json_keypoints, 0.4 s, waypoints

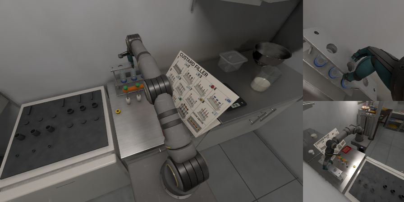R 709 20 195, 0 -2 -100, 100 -1 0, 48, tips 13 7 105, 20 68 105, 5 68 105. Base. Head -19 52. Camera 12 134 690, 59 -21 -78, -33 -94 0
{"arm": {"points": [709.5, 23.2, 314.9, 675.0, 20.7, 195.0, 743.4, 20.2, 194.9], "thumb": [12.8, 7.1, 104.6], "index": [19.8, 68.0, 105.2], "middle": [5.3, 68.0, 105.1]}, "base": [0.0, 0.0, 0.000], "head": [-0.338, 0.899]}

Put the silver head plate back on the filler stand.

{"arm": {"points": [709.0, 22.4, 312.3, 682.7, 20.2, 192.2, 736.1, 19.7, 192.4], "thumb": [13.9, 33.3, 100.5], "index": [18.8, 55.1, 103.4], "middle": [5.4, 54.9, 102.0]}, "base": [0.2, 0.0, 0.000]}
